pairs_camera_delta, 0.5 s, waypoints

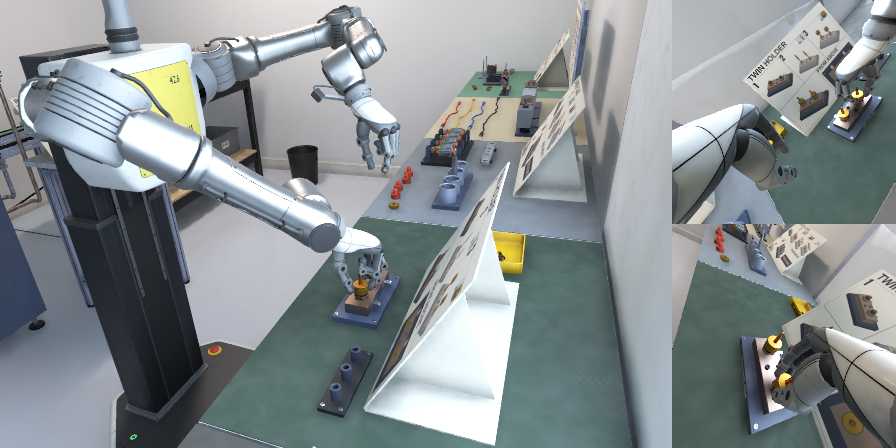R 44 116 949, 6 89 46, 87 -28 41, 18, tips 16 33 134, 26 63 134, 6 71 136, -11 46 60. L 94 -133 1106, 7 89 44, -72 -26 64, 11, tips 15 -32 134, 16 -70 136, 7 -47 80, -11 -43 71. Base. Camera 589, -7 -89 -44

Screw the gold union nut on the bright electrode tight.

R: position x=+2 y=+2 z=-6 rotation rx=-0.8 ry=+0.8 rz=+0.0 grip=-15 thumb thumb_x=+2 thumb_y=+23 thumb_z=-9 index index_x=-1 index_y=-6 index_z=-2 middle middle_x=+0 middle_y=-14 middle_z=-6 ring ring_x=+0 ring_y=+0 ring_z=+0 | L: position x=+0 y=-1 z=+2 rotation rx=-0.1 ry=+0.0 rz=+0.0 grip=-1 thumb thumb_x=+0 thumb_y=+0 thumb_z=+0 index index_x=+0 index_y=+0 index_z=+0 middle middle_x=+0 middle_y=+0 middle_z=+0 ring ring_x=+0 ring_y=+0 ring_z=+0 | base forward=+0 left=+0 turn_left=+0.0
